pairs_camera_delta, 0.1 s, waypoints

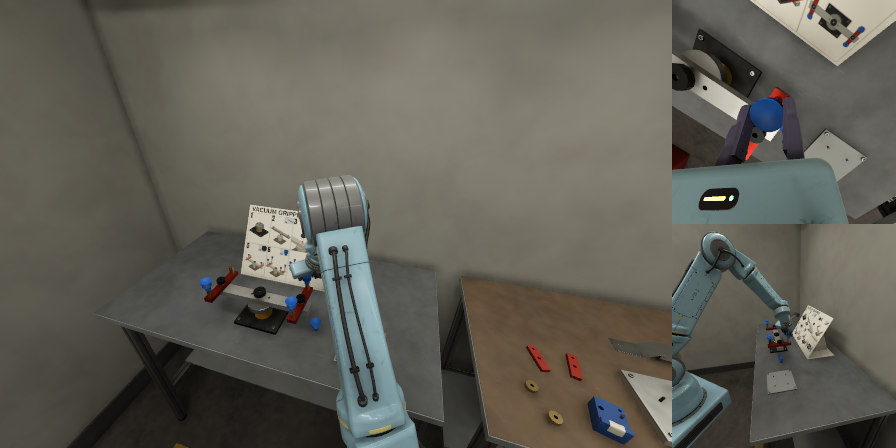R -82 166 871, -24 57 79, 88 -22 43, 34. Base. Camera 747, 0 -87 -50

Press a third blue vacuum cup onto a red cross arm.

position x=+0 y=+4 z=+2 rotation rx=-0.5 ry=+0.2 rz=-1.2 grip=-9 | base forward=+0 left=+0 turn_left=+0.0
